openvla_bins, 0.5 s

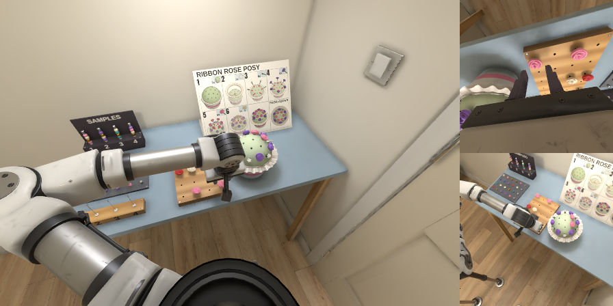R -26 85 641, -10 41 91, -96 21 -20, 36. Base. Camera 1376, 0 -69 -72

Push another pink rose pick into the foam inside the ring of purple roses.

127 136 137 128 128 128 84 128 128 128
